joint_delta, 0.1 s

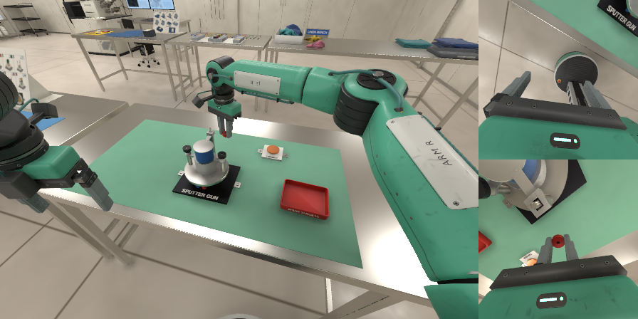R joints 101 4 -101 58 -75 87 -85, 703 30 117, -1 0 -100, 67 74 -1, 24. L joints 106 72 -76 138 116 -105 70, 347 300 207, 0 0 -100, 0 -100 0, 110. Torso joints 547. Camera 138 -1 502, 74 -2 -68, -3 -100 0

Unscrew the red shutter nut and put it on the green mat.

R469500472507491456713476
